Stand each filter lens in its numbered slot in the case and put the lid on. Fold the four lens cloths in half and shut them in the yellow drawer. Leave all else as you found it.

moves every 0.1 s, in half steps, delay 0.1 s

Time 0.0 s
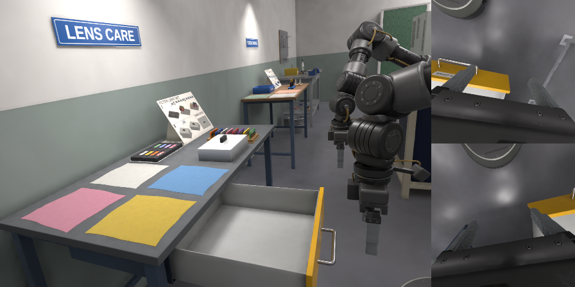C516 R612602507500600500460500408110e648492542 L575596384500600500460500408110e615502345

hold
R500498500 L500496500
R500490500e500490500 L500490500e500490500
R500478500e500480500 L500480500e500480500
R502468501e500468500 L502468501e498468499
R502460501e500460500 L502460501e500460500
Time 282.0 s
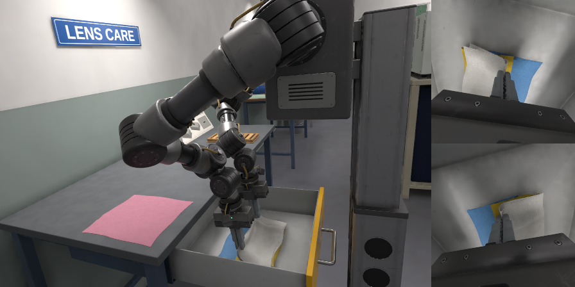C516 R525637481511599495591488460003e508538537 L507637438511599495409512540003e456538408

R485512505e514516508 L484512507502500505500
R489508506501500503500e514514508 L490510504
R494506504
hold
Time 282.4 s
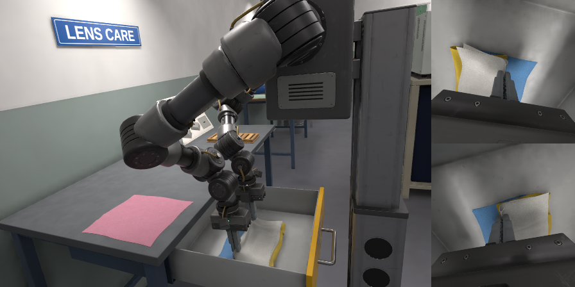C516 R522640482509600496591490460003e510540538 L504640439509600496409509540003e456538408

hold
R500498500
hold
hold
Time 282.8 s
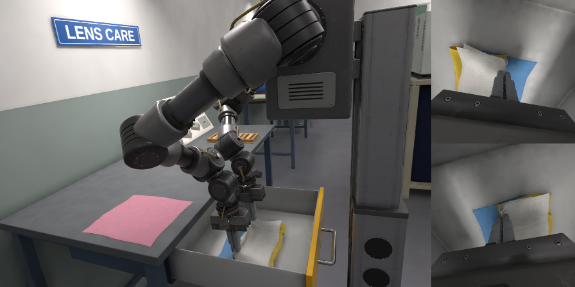C516 R522640482509600496591490460003e510540538 L504640439509600496409509540003e457538408

hold
L500498500
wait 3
R500500500500500500536 L500500500500500500536
hold
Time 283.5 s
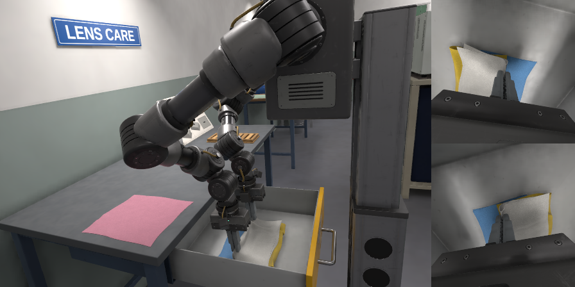C516 R522640482509600496591490460003e510540538 L504640439509600496409509540003e456538408

R497500501
hold
hold
hold
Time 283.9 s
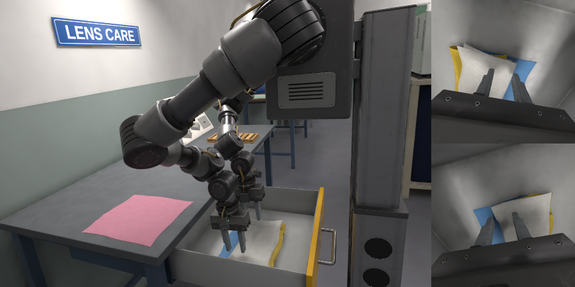C516 R522640482509600496591490460039e510540538 L504640439509600496409509540039e456538408

L499500502
R498500499 L497500501
R496500500 L495500502
R492500503 L492498503
R491498505501500503500 L490498504
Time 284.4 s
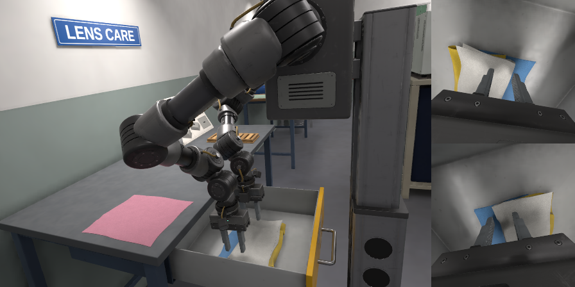C516 R521640482509600496591490460039e510540538 L503640440509600496409509540039e456538408

R489498506 L488498504501500503500
R488496504502500505500 L487498506502500505500
R487494506 L487496506502500505500
R490490504502500505500 L489490506502500505500
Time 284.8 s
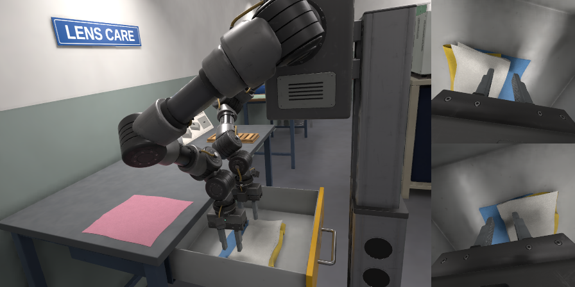C516 R519640483506600497591493460039e510539539 L500639441507600497409507540039e456537408

R489484506502500505500 L490484504502500505500
R490474504502500505500 L492474503502500505500
R492462503502500505500 L495462502502500505500
R496448500 L495448502e483464515
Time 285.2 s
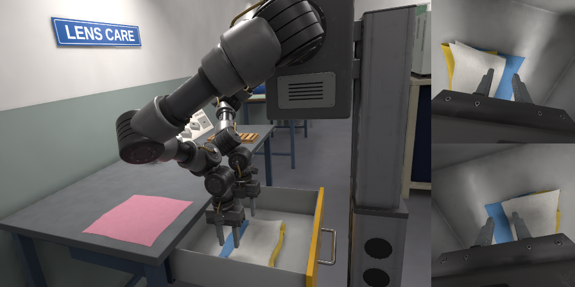C516 R517636484503600499592496460039e509537539 L499635442503600499408503540039e455535408

R498434499502500505500 L497434501502500505500
R499422502 L497422501
R500414500e466438493 L502414501
R500418500e466434493 L499416502
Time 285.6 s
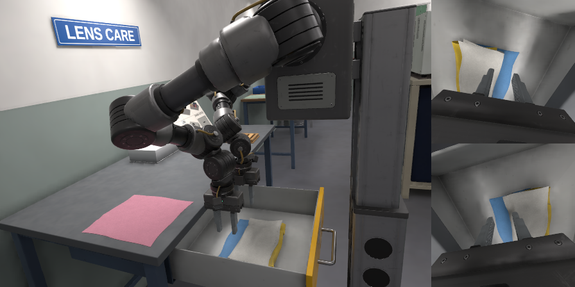C516 R516622484500600499592499460039e505530540 L498622442500600500408500540039e451527411

R497426501e465426486 L497426501
R497448501e471436486 L496448500
R497472501e481458488 L497472501
hold
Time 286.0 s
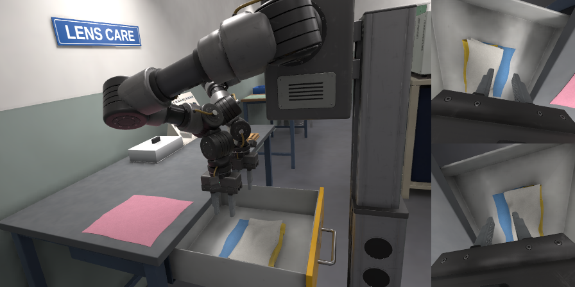C516 R516609484500600499592500460039e498517538 L497609442500600500408500540039e448516415

hold
hold
R488480497 L488482497
R474458494 L473460493
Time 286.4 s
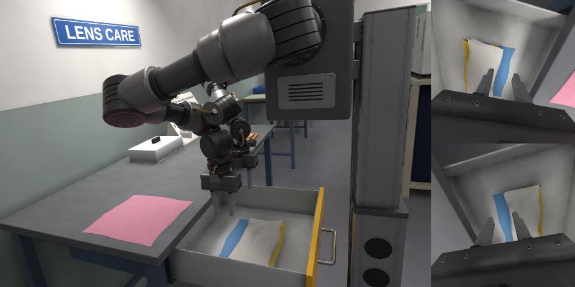C516 R516609484501600500592499460039e497515537 L497608442501600500408501540039e448515415

R452436491 L451438489
R436430487502500501500 L435432485
R418440484 L417442482
R403456483 L404458481e476434415
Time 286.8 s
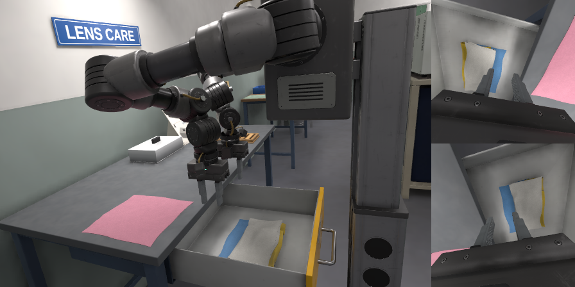C516 R506597483500600500592500460039e495505537 L487597440500600500408500540039e443505409

R395474482 L396474480e483448413
R393482481 L393482481
R393486481 L391486482
R393488483e489478463 L393488483
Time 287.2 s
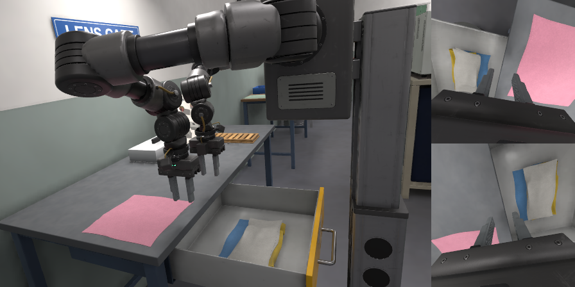C516 R485591479501600500592500460039e492497533 L467591436501600500408501540039e439494392

R392492485 L392492485
R390498488 L390498488
R391506493 L392506491
R392510495 L392510495
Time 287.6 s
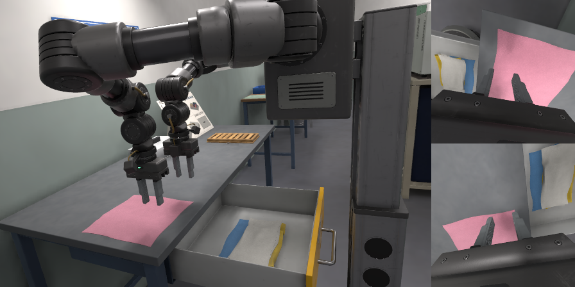C516 R464590476501600500592499460039e490494525 L445590433501600500408501540039e439491382

R400512496 L398512496
R411512496 L411512496e498502514
R430510498e499514428 L431508496e500498515
R447508498 L449504499
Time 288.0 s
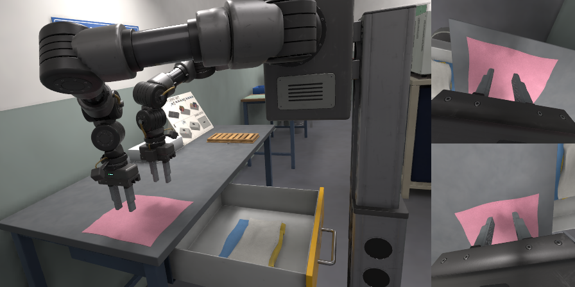C516 R445592475501600500592499460039e489496511 L426593432501600500408501540039e439491382

R472502500 L472500500
hold
R499500502
hold
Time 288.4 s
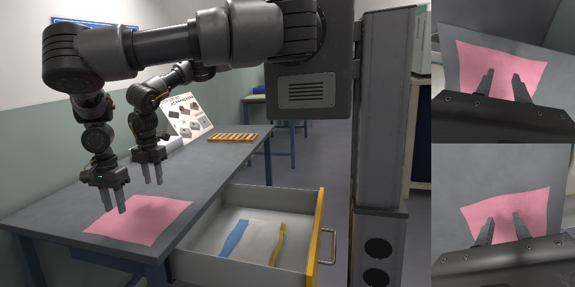C516 R440593475500600500592500460039e489498502 L421593432501600500408501540039e439491384

hold
R500504500 L500504500
R500518500e499518502 L500518500e501518498
R500536500e499536502 L502536501e501536498
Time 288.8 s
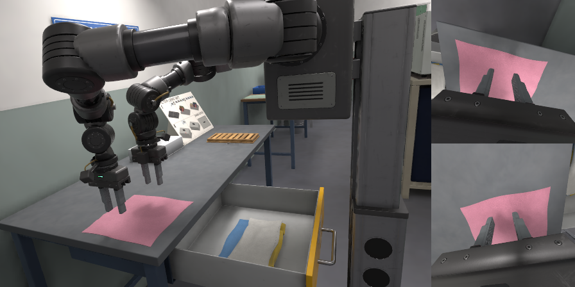C516 R440593475500600500592500460039e489498502 L421593432501600500408501540039e439491384

R500546500e499546502 L502546501e501548498
R500542500e499542502 L500542500e501542498
R500532500e502534501 L500532500e500532500
Re499516497
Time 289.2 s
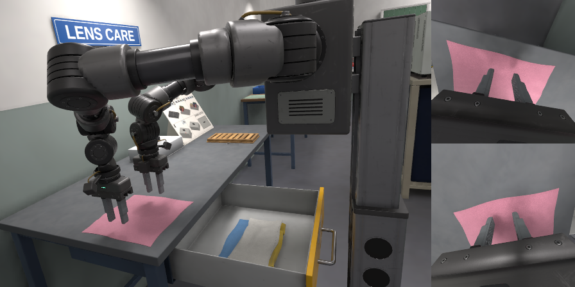C516 R439602475500600500592500460039e489506502 L421602432501600500408501540039e439499384

hold
hold
hold
hold
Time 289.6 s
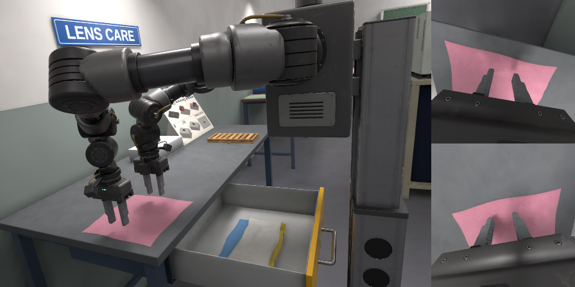C516 R440603475500600500592500460039e489508502 L421603432500600500408500540039e439501384

R502512501 L501512498
R506522502 L501522498
R507530503 L501530496501500503500
R505528504 L501528498
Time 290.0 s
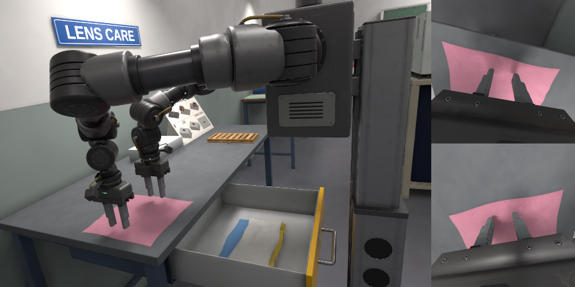C516 R440606475500600500592500460039e489509502 L421606432501600500408501540039e439503384

R504520501 L501518496
hold
L500500500
hold
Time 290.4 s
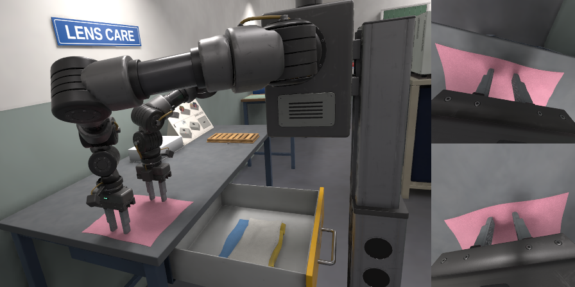C516 R441609476500600500592500460039e489512502 L421609431500600500408499540039e439505384

hold
R500500500498500499500
R500504500 L500504500
R500506500 L500506500
R502508501 L500508500
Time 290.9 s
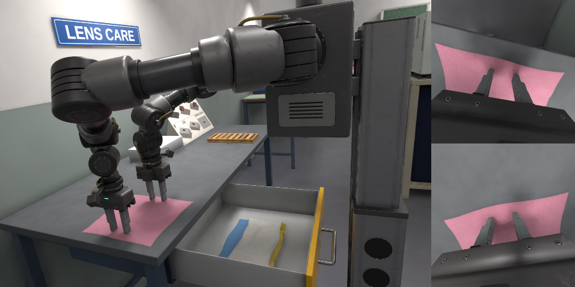C516 R441609476500600500592499460039e489512502 L421609432499600500408499540039e439505384

R500508500 L500508500
R500508500 L500508500
R500510500 L500510500
hold
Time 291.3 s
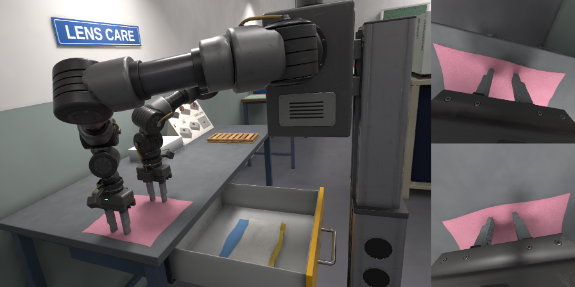C516 R441610476500600500592500460039e490513502 L421610432499600500408499540039e440506384

L500508500
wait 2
R500508500500500500490 L500508500500500500490
R500508500500500500490 L500508500500500500490
R500508500500500500490 L500510500500500500490
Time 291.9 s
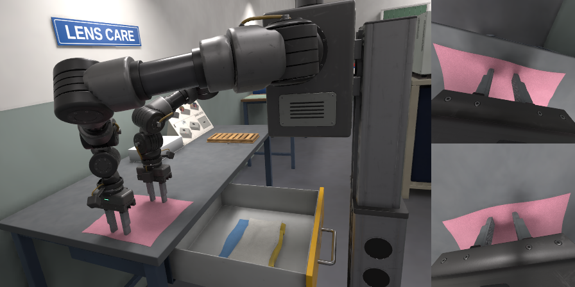C516 R441610476500600500592500460039e490513501 L421610432499600500408499540039e439506384

R499508502500500500490 L499508502500500500490
R497508501500500500490 L499508502501500498490
R497508501498500499490 L497508501501500498490
R497508501500500500490 L499510502500500500490
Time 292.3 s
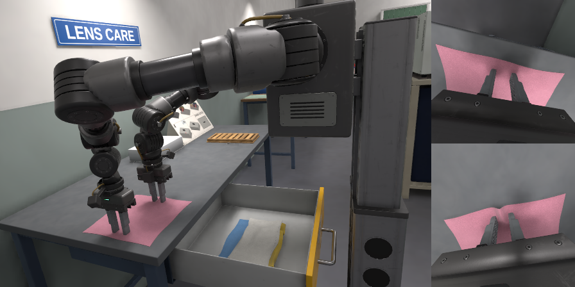C516 R441610476500600500592500460022e490513502 L422610431500600500408500540029e440506384

R497508501500500500490 L500510500500500500490
R499508502500500500493 L500508500500500500490
R497508501500500500494 L498508499501500498494
L498508499500500500494
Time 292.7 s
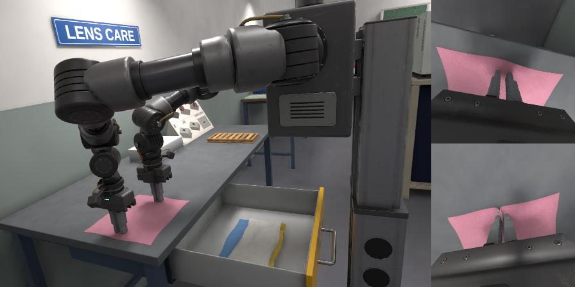C516 R441610475500600500592500460006e490514502 L422610432499600500408499540012e440506384

hold
L500510500
L500510500501500498495
hold
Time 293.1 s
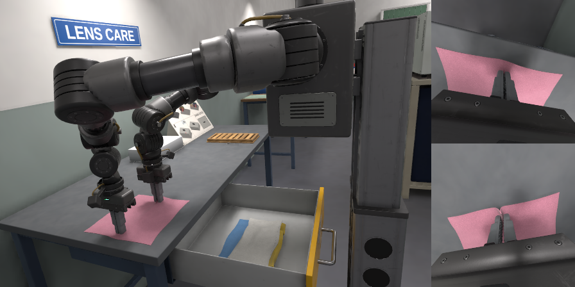C516 R441610475500600500592500460006e490514501 L421610432499600500408499540002e440506384

hold
hold
hold
L500508500
hold
hold
L500510500
hold
hold
hold
hold
hold
L500508500
hold
L500510500
hold
hold
hold
hold
hold
hold
L500508500
hold
L500510500
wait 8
L500508500
hold
L500510500
hold
hold
hold
hold
hold
hold
L500502500
L500494500
L498482499
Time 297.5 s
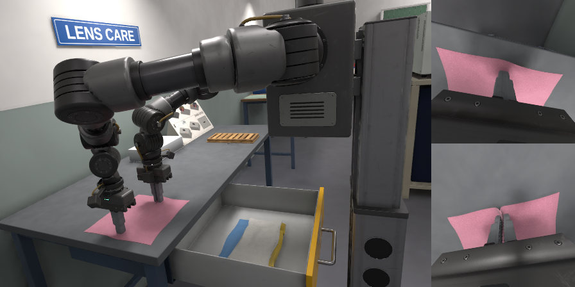C516 R441610475500600500592500460006e490514501 L422610432500600500408500540000e440506384

R499508502 L498474499
L498476499
L499486502
hold
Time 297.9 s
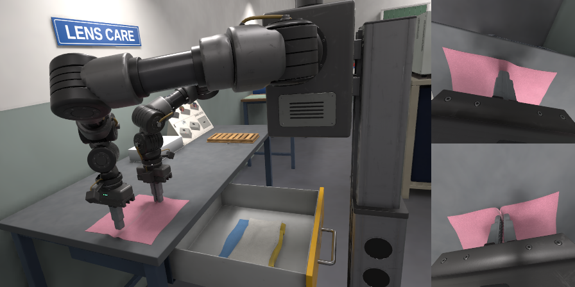C516 R441610475500600500592500460006e490513502 L421606431500600500408500540000e439504383

L499500502
hold
R499500502
hold
R498502499
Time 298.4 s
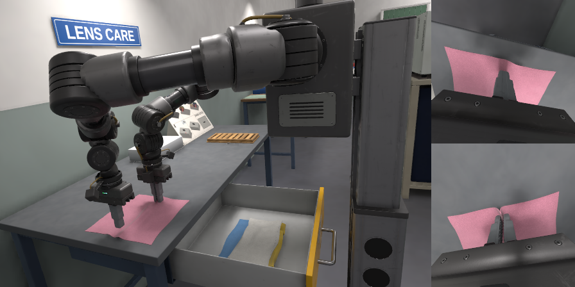C516 R441610476500600500592500460005e490513502 L422605432500600500408500540000e439503383

R500502500
hold
L500500500500500500538
hold
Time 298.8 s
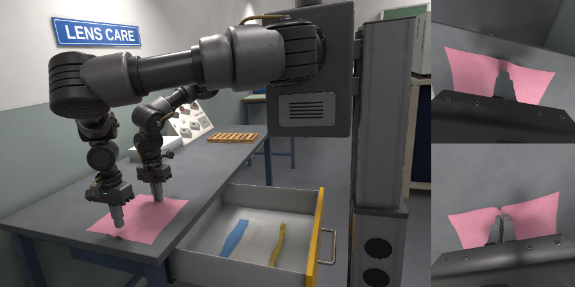C516 R441610476500600500592500460005e490513502 L421605432500600500408500540000e439503383

hold
hold
hold
hold
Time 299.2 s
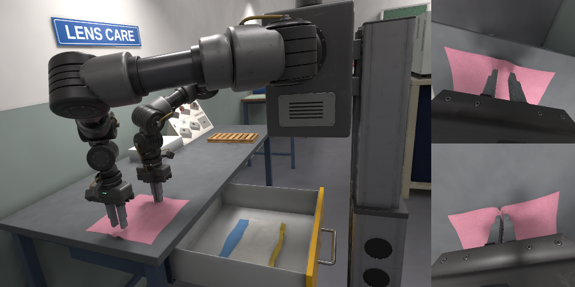C516 R441610476500600500592500460005e489513502 L421605432500600500408500540031e439503383

hold
L501502503
L501504503
L501506503
L503508503
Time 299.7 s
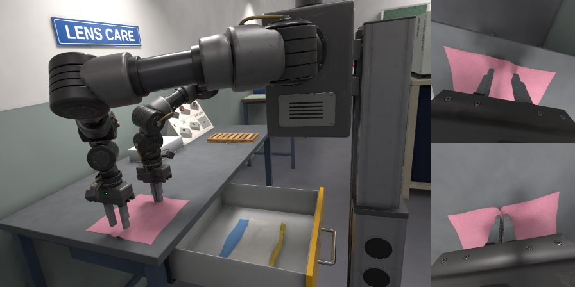C516 R441610476500600500592500460005e489513502 L421605432500600500408500540038e439503383

L503512503
L505512504
L503510503
L501506503
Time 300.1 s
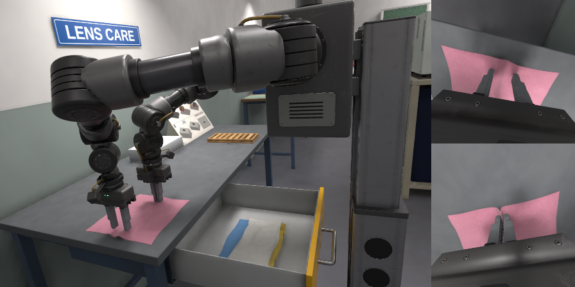C516 R441610476500600500592500460005e489513502 L422607432500600500408500540038e439505384

L499504502
hold
hold
hold
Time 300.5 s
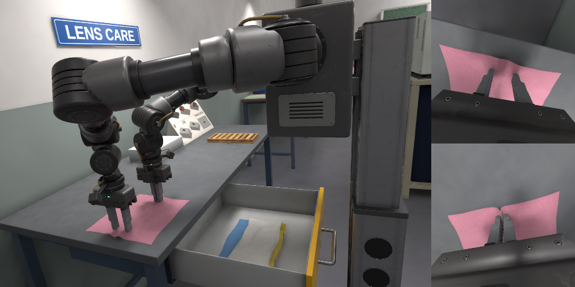C516 R441610476500600500592500460005e489513502 L422608433500600500408500540038e439506384

L500502500
L500504500
L500508500
L500508500
L502508501
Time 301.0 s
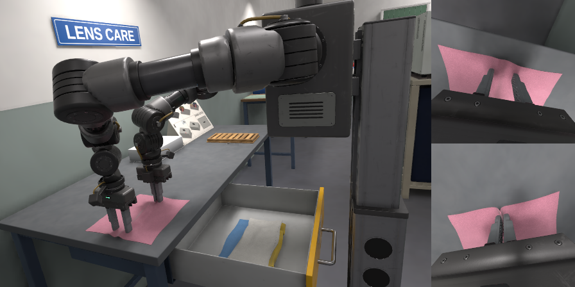C516 R441610476500600500592500460005e489513502 L422609433500600500408500540038e439506384

L502508501
L500508500
L500510500
hold
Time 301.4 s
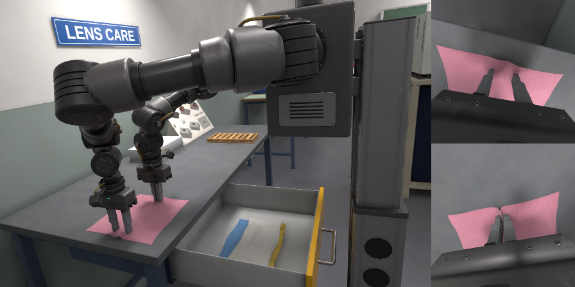C516 R441610476500600500592500460005e490513502 L422610433500600500408500540038e440507385

hold
L502510501500500500490
L502508501500500500490
L500508500500500500490
L500508500501500498490
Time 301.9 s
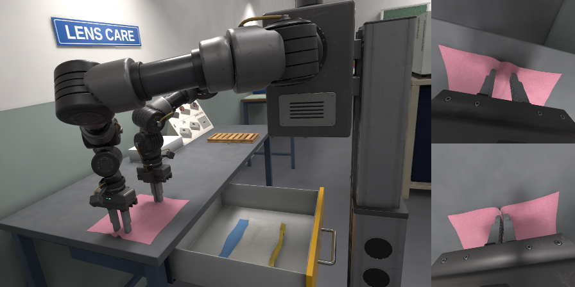C516 R441610476500600500592500460005e490513502 L422610433499600500408500540030e440507385

L500508500501500498490
L500508500500500500490
L501508498500500500491
L503506499500500500493
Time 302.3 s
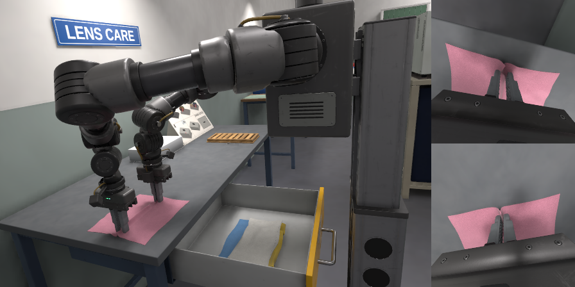C516 R441610476500600500592500460005e490513502 L422610433500600500408500540013e440507385

L501508498501500498494
hold
hold
hold
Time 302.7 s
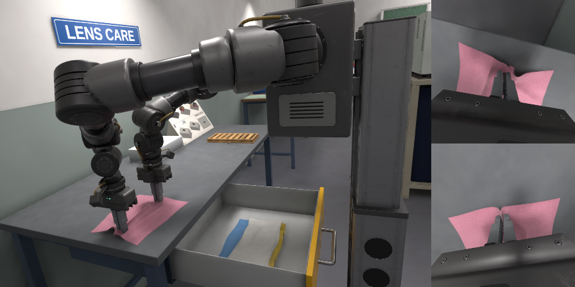C516 R441610476500600500592500460005e490513502 L422610433500600500408500540004e440507385

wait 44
R498498499 L500502500
R498492499 L500496500
R500484500 L500488500
R502478501 L500480500
R502472501 L502472501
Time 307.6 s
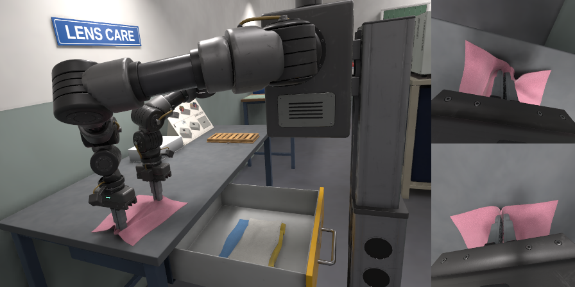C516 R441608475500600500592500460005e489512502 L422609433500600500408500540003e439506384

R502466501 L502466501
R507456503 L508456501
R513448505 L514450503
R522446511 L520446508
